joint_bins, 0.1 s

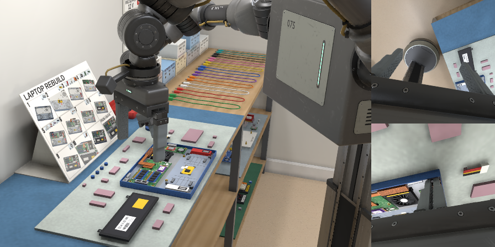R joints 70 73 -115 74 -62 18 -53, 287 -610 38, -28 20 -94, -57 -82 0, 4. L joints 132 6 -138 100 -42 35 -159, 531 123 371, 0 0 -100, 34 -94 0, 110. Torso joints 843. Base. Camera 742 982 766, -31 -88 -37, -95 31 4

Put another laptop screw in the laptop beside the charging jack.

128 128 128 128 128 128 128 43 128 128 128 128 128 128 128 255 128 128 128 128
